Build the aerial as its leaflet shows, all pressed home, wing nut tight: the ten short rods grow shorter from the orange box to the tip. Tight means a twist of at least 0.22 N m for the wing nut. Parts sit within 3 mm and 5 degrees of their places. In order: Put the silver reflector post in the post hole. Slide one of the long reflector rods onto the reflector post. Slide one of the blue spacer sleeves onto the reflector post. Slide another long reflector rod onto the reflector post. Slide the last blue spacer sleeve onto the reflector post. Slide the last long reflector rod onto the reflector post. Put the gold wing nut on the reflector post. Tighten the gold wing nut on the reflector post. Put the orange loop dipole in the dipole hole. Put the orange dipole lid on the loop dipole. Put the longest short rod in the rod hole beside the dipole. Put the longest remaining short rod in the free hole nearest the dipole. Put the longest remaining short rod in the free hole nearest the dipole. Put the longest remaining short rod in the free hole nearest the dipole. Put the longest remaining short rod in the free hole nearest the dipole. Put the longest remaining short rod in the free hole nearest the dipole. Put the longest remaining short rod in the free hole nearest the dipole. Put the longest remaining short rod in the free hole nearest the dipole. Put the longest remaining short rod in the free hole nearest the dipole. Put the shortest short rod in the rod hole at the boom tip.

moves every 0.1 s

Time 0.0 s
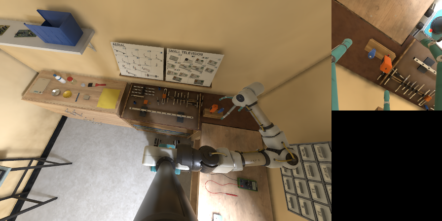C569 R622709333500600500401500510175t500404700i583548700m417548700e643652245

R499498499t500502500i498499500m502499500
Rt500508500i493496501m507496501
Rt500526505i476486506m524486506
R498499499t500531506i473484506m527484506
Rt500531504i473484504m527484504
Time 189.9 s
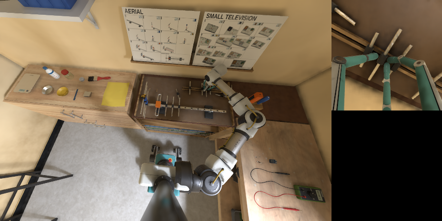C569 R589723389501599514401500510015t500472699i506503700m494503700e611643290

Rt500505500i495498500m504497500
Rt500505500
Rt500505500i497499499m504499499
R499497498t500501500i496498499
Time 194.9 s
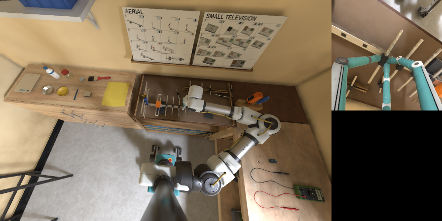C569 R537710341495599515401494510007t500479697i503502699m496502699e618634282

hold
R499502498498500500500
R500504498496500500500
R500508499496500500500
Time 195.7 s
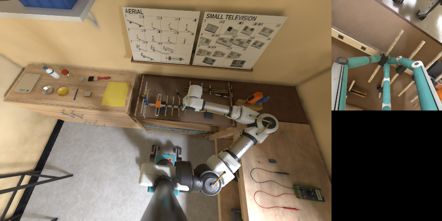C569 R537713340495599511401494510007t500479697i503502699m496502699e617635283

hold
R499505499t500533487i456475469m544475470
R499510498t500541482i448470459m552470460e499502501
R499514498t500542481i447469458m553470459e500505501
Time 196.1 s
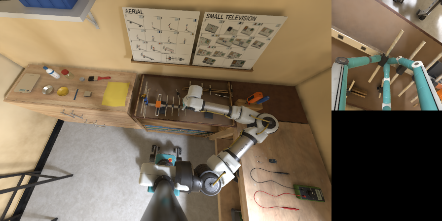C569 R537714341495599512401494510006t500480697i503502699m497502699e617635283

R499517498
R499516498m553469459
R499514498498500500500
R499503499
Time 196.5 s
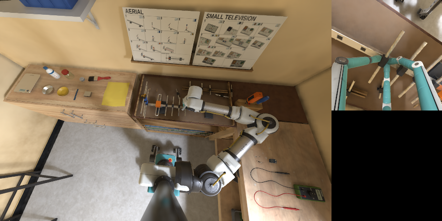C569 R537714341496599512401494510005t500480696i502502699m497502699e617635284

R499494498
R498493498
R498493498
hold
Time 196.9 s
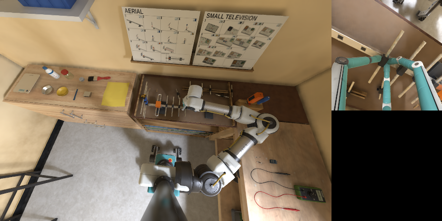C569 R537713339496599510401494510005t500480696i502502699m496502699e617634282

hold
Rt500510496i473484484m527484484
Rt500486500i505502500m496502500
Rt500482500
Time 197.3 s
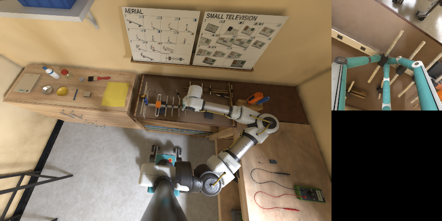C569 R537713339495599510401494510009t500477696i503501699m495501699e617634282

Rt500481500
Rt500495502i502501501
Rt500507501
Rt500510501
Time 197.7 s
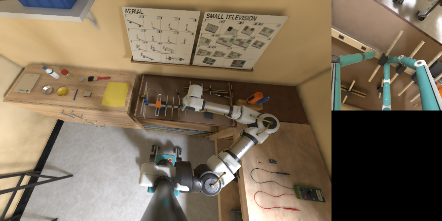C569 R537712340496599511401494510023t500464698i508504700m493504699e617634282

R499499499t500507500
hold
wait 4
R499500499
hold
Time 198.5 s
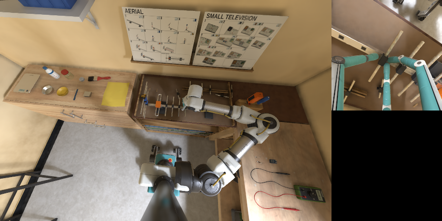C569 R537712340496599511401494510018t500471698i508504700m493504699e617634282

hold
R496489499
R494479501
R497477513
